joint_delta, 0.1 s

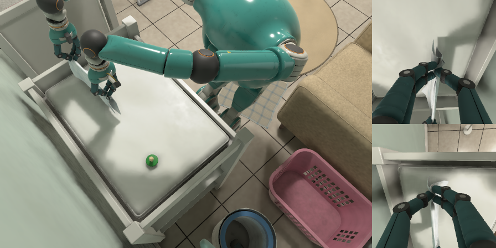R joints 130 76 -89 78 105 -92 -154, 600 -324 1031, 13 -1 -99, -99 -6 -13, 0, tips 0 -9 145, 12 4 146, -12 4 147. L joints 140 14 -90 39 -67 90 57, 585 -117 1031, 12 -5 -99, 99 7 11, 0, tips 0 10 145, 12 -2 146, -12 -3 147. Torso joints 392. Camera 686 422 1837, -26 -30 -92, -76 65 0

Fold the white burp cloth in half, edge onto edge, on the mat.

R505520510530496501513500t500512494i500491495m500489495 L512523500556496489534500t500486494i500510495m500511495
